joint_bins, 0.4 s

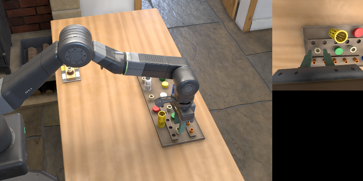R joints 9 63 40 0 77 -9, 744 -174 53, 0 0 -100, 0 100 0, 33. Torso joints 448. Base. Camera 359 -895 1040, 20 68 -71, 96 -28 0

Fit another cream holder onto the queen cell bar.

128 131 131 128 121 128 76 128 128 128 128
